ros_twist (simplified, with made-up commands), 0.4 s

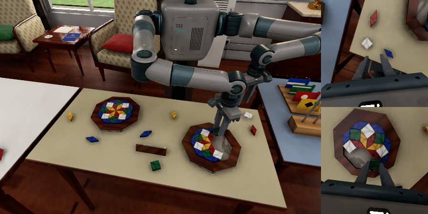R 581 118 63, 0 0 -100, -96 -27 0, 34. L 401 278 81, 0 0 -100, 36 -93 0, 40. Base. Camera 1112 -146 695, -73 0 -68, -1 100 1

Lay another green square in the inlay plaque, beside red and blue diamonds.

right_twist: {linear: {x: 0.001, y: -0.004, z: -0.001}, angular: {x: 0.00, y: 0.00, z: 0.00}}
right_gripper: {position: 0.000}
left_twist: {linear: {x: 0.001, y: -0.004, z: 0.000}, angular: {x: 0.00, y: 0.00, z: 0.00}}
left_gripper: {position: 0.040}
cmd_vel: {linear: {x: 0.000, y: 0.000}, angular: {z: 0.000}}
